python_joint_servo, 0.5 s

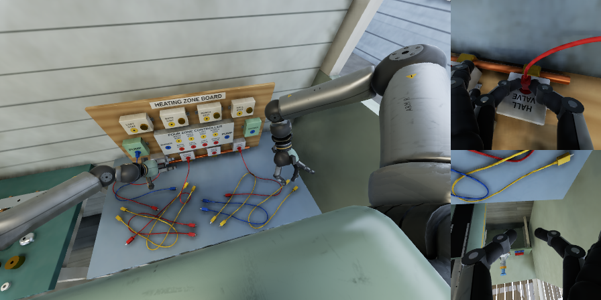R joints 105 43 -137 107 -79 26 -132, 328 -346 187, -57 -14 -81, 12 -99 8, 25, tips 0 -22 145, 23 102 129, 0 20 146, -23 100 131. L joints 49 53 -80 97 -26 -28 12, 608 224 76, 56 -23 -80, 13 97 -19, 6, tips 0 12 143, 23 -78 145, 0 -11 146, -23 -77 145. Torso joints 856. Base. Camera 123 -18 774, 58 -15 -80, -24 -97 0
right.servo_j([1.834, 0.745, -2.394, 1.861, -1.372, 0.448, -2.313])
right.gripper.move(0.025)
right.move_thumb(0.000, -0.022, 0.145)
right.move_index(0.023, 0.102, 0.129)
right.move_middle(0.000, 0.020, 0.146)
right.move_ring(-0.023, 0.100, 0.131)
left.servo_j([0.852, 0.928, -1.391, 1.685, -0.454, -0.497, 0.213])
left.gripper.move(0.006)
left.move_thumb(0.000, 0.012, 0.143)
left.move_index(0.023, -0.078, 0.145)
left.move_middle(0.000, -0.011, 0.146)
left.move_ring(-0.023, -0.077, 0.145)
torso.move(0.856)
base.move(0.000, 0.000, 0.000)

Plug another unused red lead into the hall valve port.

right.servo_j([1.832, 0.740, -2.395, 1.852, -1.373, 0.452, -2.318])
right.move_thumb(0.000, -0.023, 0.144)
right.move_middle(0.000, 0.021, 0.146)
right.move_ring(-0.023, 0.104, 0.128)
left.servo_j([0.862, 0.900, -1.385, 1.636, -0.458, -0.480, 0.206])
left.gripper.move(0.000)
left.move_thumb(0.000, -0.023, 0.119)
left.move_middle(0.000, 0.041, 0.100)
left.move_ring(-0.023, -0.078, 0.145)
